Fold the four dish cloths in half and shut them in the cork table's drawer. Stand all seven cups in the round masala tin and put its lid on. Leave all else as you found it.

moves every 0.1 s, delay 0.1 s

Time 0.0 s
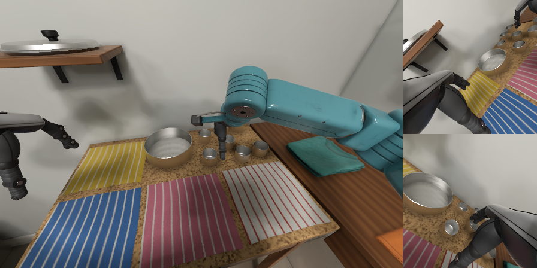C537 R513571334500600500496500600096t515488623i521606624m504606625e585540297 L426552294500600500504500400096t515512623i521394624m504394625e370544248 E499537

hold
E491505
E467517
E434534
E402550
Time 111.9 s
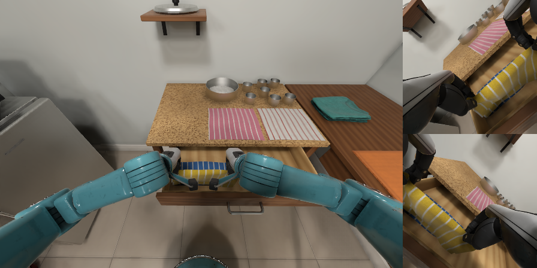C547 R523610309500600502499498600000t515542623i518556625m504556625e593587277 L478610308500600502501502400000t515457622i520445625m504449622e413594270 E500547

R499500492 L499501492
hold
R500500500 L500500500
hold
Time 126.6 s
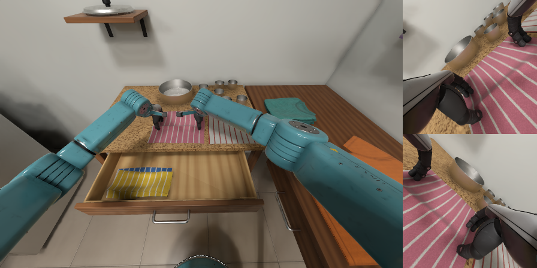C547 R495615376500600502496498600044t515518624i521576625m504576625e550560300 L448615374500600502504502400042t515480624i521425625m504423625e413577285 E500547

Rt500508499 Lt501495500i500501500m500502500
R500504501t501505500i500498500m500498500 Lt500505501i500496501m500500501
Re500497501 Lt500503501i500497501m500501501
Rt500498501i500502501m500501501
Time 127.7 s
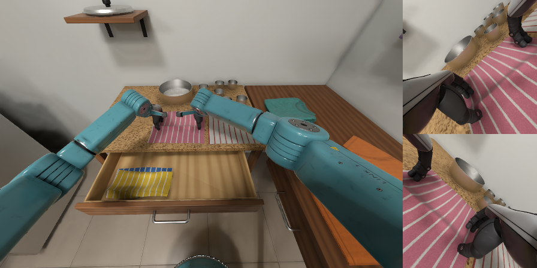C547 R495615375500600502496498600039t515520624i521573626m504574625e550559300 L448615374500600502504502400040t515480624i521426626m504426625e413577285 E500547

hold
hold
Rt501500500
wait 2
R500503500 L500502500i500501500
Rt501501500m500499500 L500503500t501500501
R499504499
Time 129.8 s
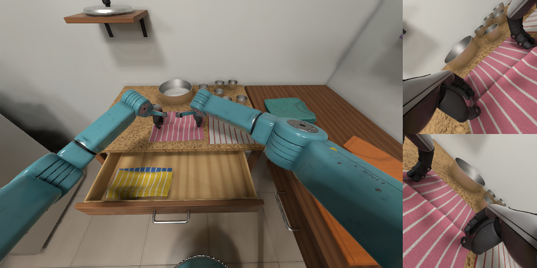C547 R495615376500600502496498600015t516534623i521563625m504567624e549559300 L448615374500600502504502400029t515475624i521430625m504431626e413577285 E500547

Rt499493502i500504501m500500501 Lt500499500i500503499m500501499
Lt501489498i500508498m500504498
Rt499492502i501504501 Lt502481495i500512497m500507498
Rt499491502 Lt502479494i500512497m500507498
Rt499490501 Lt502484495m500505499
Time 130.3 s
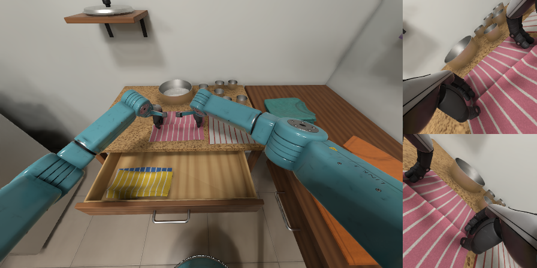C547 R495615376500600502496498600018t516533623i521566625m504567625e549559300 L448616374500600502504502400012t516464622i521440623m504436624e413577285 E500547

Rt499489501i500501500 Lt500497500i500502500
Rt499494501i500499500 Lt499502502i500500501m500502501
R501504499499500500500t499497501 Lt499504502i500499501
Rt500505500i499495499m500498500 Lt499505502
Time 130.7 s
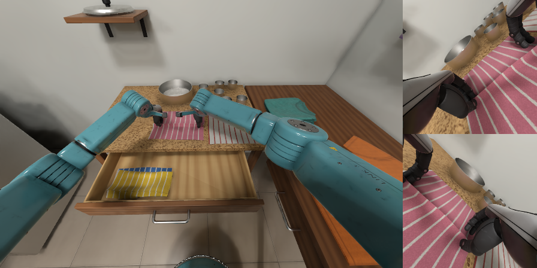C547 R495615376500600502496498600022t515529623i521566625m504566625e549559300 L448616374500600502504502400002t516458621i521443623m504438623e413577285 E500547

Rt501511498i499491498m500496499 Li500498501
Rt501513496i499490497m500495498 Lt499509502i500495502m500499501
Rt502519493i500489496m500492497
Rt501513495m500494498 Lt500508502m500499501
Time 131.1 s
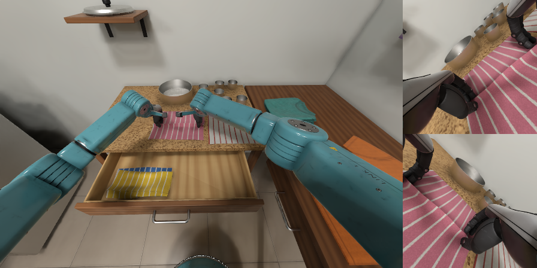C547 R495615375500600502496498600006t516539622i520557623m504564624e549559300 L448616374500600502504502400009t515464623i521441624m504438624e413577285 E500547

Rt500507498i500495499 Lt500506502m500498501
Rt501516494i499489496m500495499 Lt500501501i500500501m500500501
Rm500495499 Lt501493498i500505498m500502499
Rt501514494 Lt502486496i500510497m500505499
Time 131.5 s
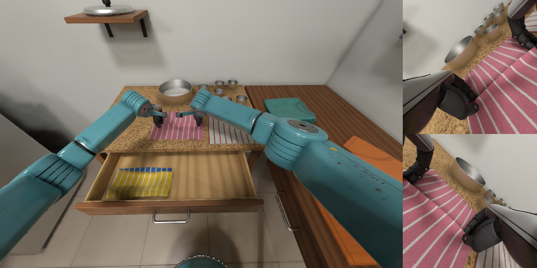C547 R495616375500600501496499600001t516542621i521557623m504558623e549560300 L448615374500600502504502400012t515466623i521440625m504438625e413577285 E500547

Rt501511496i500490497m500497500 Lm500505498
Rt501513495 Lt502483493i499511496m500507497
Ri500489496m501497499 Lt502483493i499511496m500507498
Rt502520491i499484494m501494498 Lt502478489i499515493m501507497
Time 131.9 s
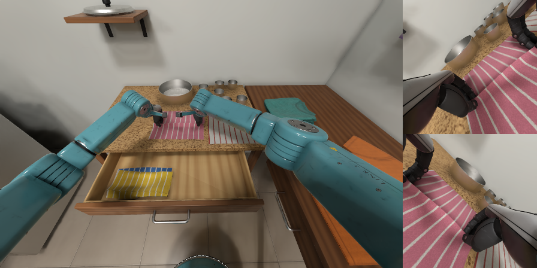C547 R495615375500600501496499600000t516542621i521557624m504557623e549559300 L448616374500600502504502400000t516458622i521445624m504442623e413577285 E500547

Lt503478489i499516493
Rt502523489i499482493m500493498 Lt503476488i499518492m500505498
Rt503525488i500481492m500493497
Rm500493497 Lt502476488
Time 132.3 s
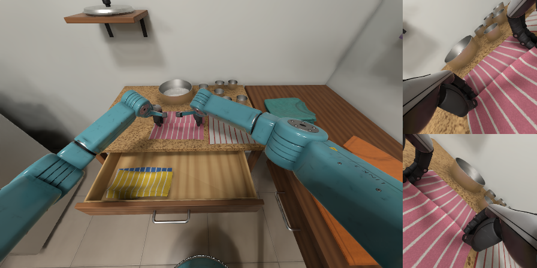C547 R495615375500600501496498600000t516541622i520556624m505555623e549559300 L448616374500600502504502400000t517457622i523445624m505447622e413577285 E500547

Rt502526487i497481491m500493497 Lt502477488i492514494m501505499
Ri492487494m500492497
Ri494485493 Lt502476488i492515494m501506498
Ri498482491 Li493516493
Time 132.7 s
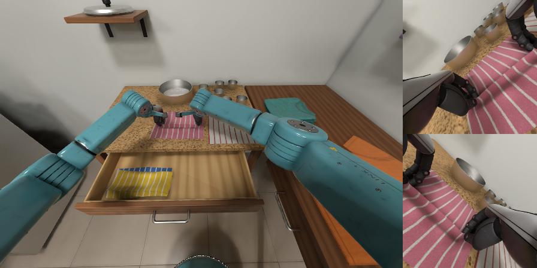C547 R494615375499600501496499600000t513545621i521554624m504555624e549559300 L448616374501600502504502400000t516455621i527447624m505448622e413577285 E500547

Rt505523488i495483492m501491496 Lm500506498
Ri492486493 Lt502475487i492516492m500507497
Ri495483492
Ri500481491 Li493518492
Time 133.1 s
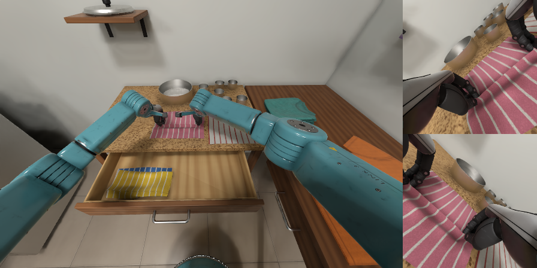C547 R494615375499600501496498600000t512547620i520553624m503555624e549559300 L449616374501600502503502400000t516455622i526447624m505448623e413577285 E500547

Li499520491
Rt506523489 L495503500i500521490
Lt504474486m500507497
hold
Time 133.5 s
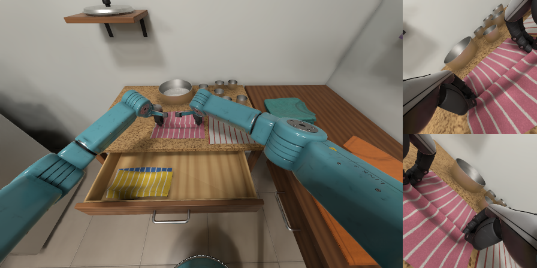C547 R494615375499600502496498600000t513547621i521553624m503555624e549559300 L449615374501600502503502400000t515456622i520446625m504449623e413577285 E500547

Rt506523488m501489495
R503502501i499480490 L496501500
R503499501e503495502 L497498500
R502496500 L497495500
